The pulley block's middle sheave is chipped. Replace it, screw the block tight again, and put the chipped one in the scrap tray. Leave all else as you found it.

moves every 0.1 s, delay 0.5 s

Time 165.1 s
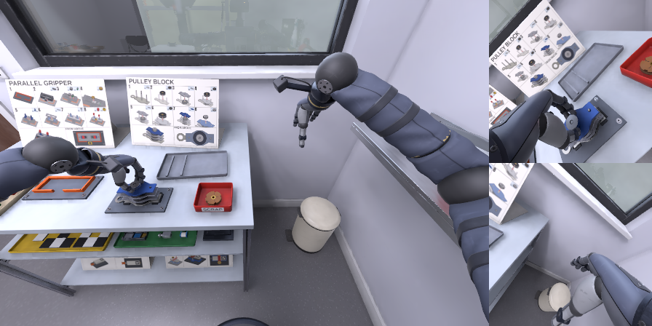C541 R542573364500600500511500599096t515488623i521606624m504606625r487607622l472604602e598558294 L413602337499600500468499405023t516472624i524435625m506434625r490460561l479460555e361556248

hold
hold
Lt497492498i500504499m500503499
L501500500500498500500t500499500i500501500m500501500r500500501l500500501
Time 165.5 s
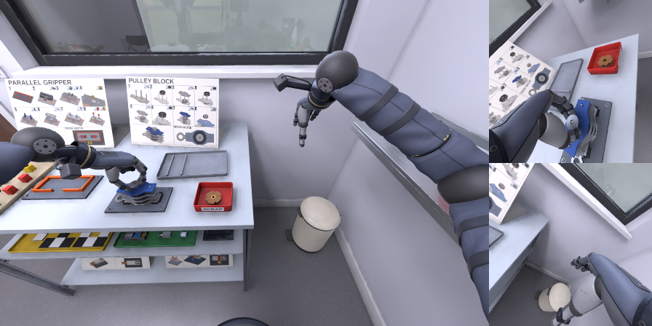C541 R542573364500600500511500599096t515488623i521606624m504606625r487607622l472604602e598558294 L413603338500600500429500430023t518472624i523435625m506435625r490459558l479460552e361556250

L501500500500493500500t500501500i500499500m500499500
L501500499500487500500t500502500i500497500m500497500
L500500499500475500500t500502500i500496500m500496500
L500500499500464500500i500497500
L501500500500459500500
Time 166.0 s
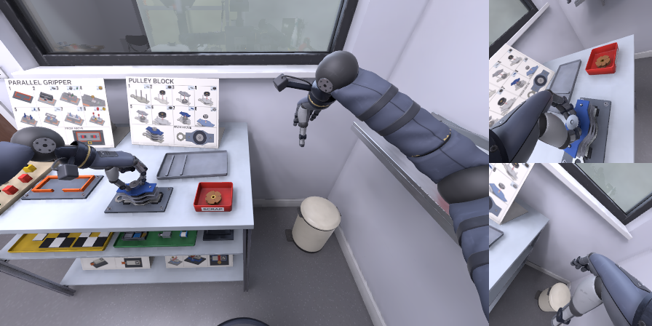C541 R542573364500600500511500599096t515488623i521606624m504606625r487607622l472604602e598558294 L413603338500600500429500429023t518473625i524434625m506435625r490458556l478459551e361556250

L500499500500457500500t499501500r500500502l501501502
L500500501500456500500t498501500m500499500l501502503
L501500501500453500500r500501506l500501502e506502532
Re501499501 L501500500499450500500t498500499i500499500r499501504l501502503e510499542
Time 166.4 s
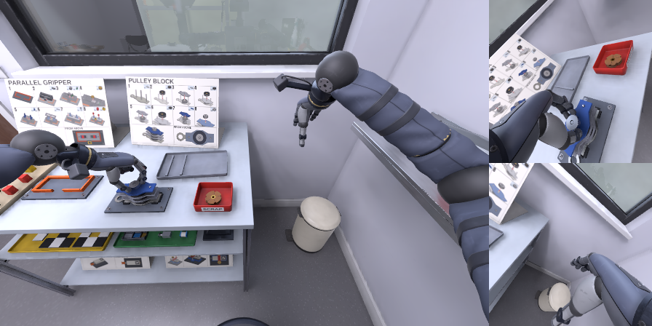C541 R542573364500600500511500599096t515488623i521606624m504606625r487607622l472604602e598558294 L413603338500600500453500412029t518475625i524431625m506432625r490458557l478459552e361555248

L500500500499449501500r499500504l501502503
L500500500500457501500t499500500r500500502
L500500500500475501500r500500502l500500502
L500500500499490501500r500500502
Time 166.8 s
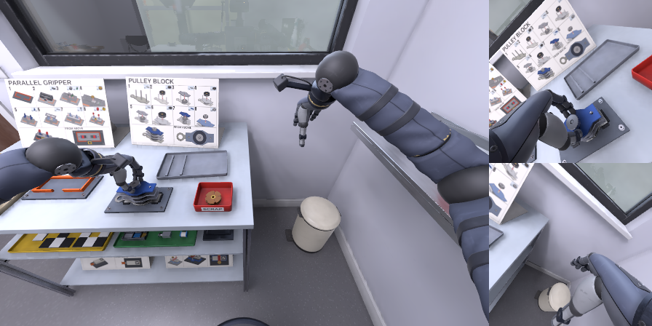C541 R542573364500600500511500599096t515488623i521606624m504606625r487607622l472604602e598558294 L413603338500600500515500401031t517476625i524431625m506430625r491459559l479460554e362556255

Lr500500502
L500500499l500499501
hold
Ll500499501
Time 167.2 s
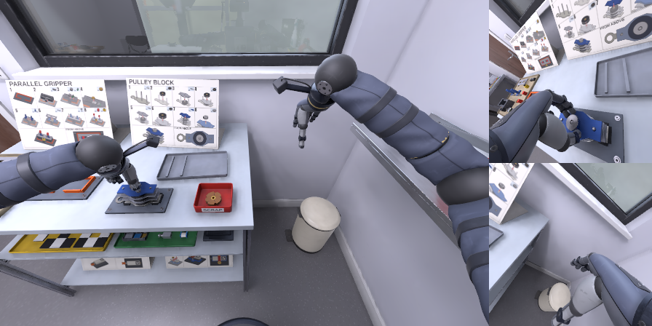C541 R542574364500600500511500599096t515488623i521606624m504606625r487607622l472604602e598559294 L413604338501600501573500432032t516477624i524430625m506430625r490459564l479462557e367558271

L500501500t500494500i500504500m500505500
L500502500500499500500e500497502
L500502500i500505500
L500501500t499500499i500505500m500499500
